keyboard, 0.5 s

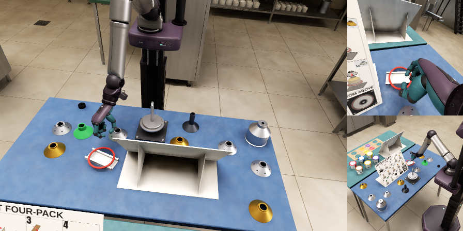R -231 776 679, 25 93 -28, -75 0 -66, 8, tips 17 30 106, 18 63 107, 6 43 74, -10 40 66, -21 39 59. Base. Camera 893, 5 68 73, 100 -7 0

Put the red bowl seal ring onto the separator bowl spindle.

> a1 f61
